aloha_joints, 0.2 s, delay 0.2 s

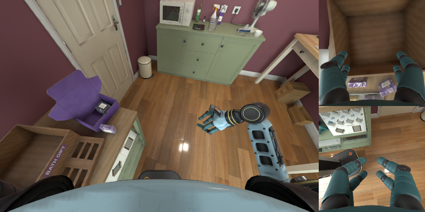R joints -13 29 12 133 61 -97 46, 367 -220 981, 22 48 -85, 91 -42 0, 22, tips 19 -19 131, 19 19 131, -19 19 131, -19 -19 131. L joints 73 131 -101 84 125 -60 19, 149 686 1001, 33 -7 -94, -19 -98 1, 108, tips 19 62 131, 19 -62 131, -19 -62 131, -19 62 131. Torso joints 787. Base. Head 0 54. Camera 123 2 1477, 58 0 -81, 0 -100 0
[1.272, 2.278, -1.760, 1.458, 2.181, -1.052, 0.336, 0.97, 0.019, 0.062, 0.131, 0.019, -0.062, 0.131, -0.019, -0.062, 0.131, -0.019, 0.062, 0.131, -0.226, 0.515, 0.203, 2.319, 1.059, -1.696, 0.808, 0.20, 0.019, -0.019, 0.131, 0.019, 0.019, 0.131, -0.019, 0.019, 0.131, -0.019, -0.019, 0.131, 0.787, 0.000, 0.000, 0.000, 0.001, 0.951]

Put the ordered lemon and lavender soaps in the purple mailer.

[1.295, 2.258, -1.778, 1.384, 2.196, -1.066, 0.305, 0.97, 0.019, 0.062, 0.131, 0.019, -0.062, 0.131, -0.019, -0.062, 0.131, -0.019, 0.062, 0.131, -0.227, 0.515, 0.203, 2.319, 1.059, -1.696, 0.808, 0.20, 0.019, -0.020, 0.131, 0.019, 0.019, 0.131, -0.019, 0.019, 0.131, -0.019, -0.019, 0.131, 0.787, 0.000, 0.000, 0.000, 0.001, 0.951]
